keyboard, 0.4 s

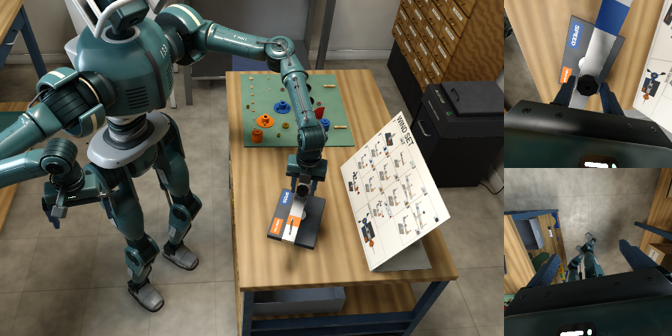R -369 882 633, 0 100 -1, -96 -1 -27, 110. L 192 1029 859, 1 100 -1, 98 -1 -19, 46. Base. Camera 1182, 3 74 67, 100 -4 0

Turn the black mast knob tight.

L> f1 x41
